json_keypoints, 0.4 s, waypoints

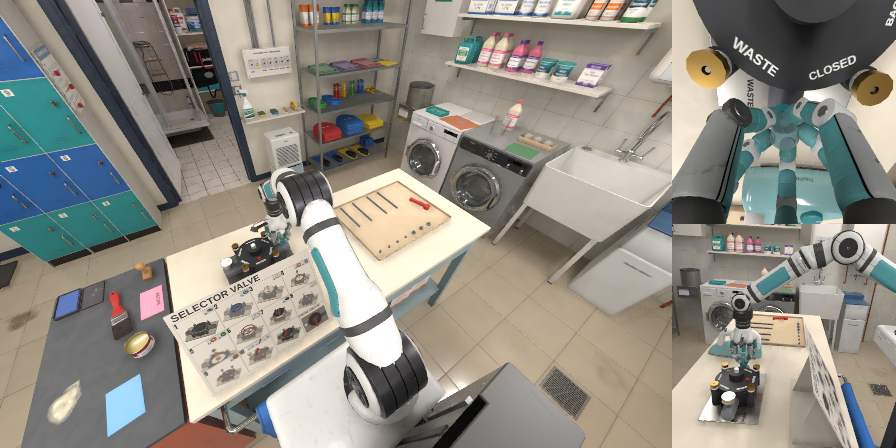R 717 -36 94, 0 1 -100, 69 -72 0, 22, tips 0 -18 146, 16 -9 146, 15 13 146, -8 18 146, -19 -2 146. Base. Head -33 44. Camera 13 142 856, 59 -39 -70, -55 -83 0
{"arm": {"points": [716.7, -36.9, 214.4, 702.7, -20.5, 94.5, 731.9, -51.0, 94.4], "thumb": [0.0, -17.8, 145.8], "index": [16.0, -8.9, 145.6], "middle": [14.6, 13.0, 146.1], "ring": [-7.9, 18.3, 145.9], "little": [-18.7, -1.9, 145.9]}, "base": [0.0, 0.0, 0.000], "head": [-0.584, 0.776]}

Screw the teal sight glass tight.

{"arm": {"points": [717.3, -37.1, 216.2, 708.4, -26.2, 96.3, 727.2, -46.2, 96.2], "thumb": [0.0, -11.4, 142.8], "index": [10.0, 3.3, 141.2], "middle": [0.4, 9.5, 140.6], "ring": [-9.1, 3.7, 140.9], "little": [-5.2, -8.6, 140.9]}, "base": [-0.1, -0.2, 0.000]}
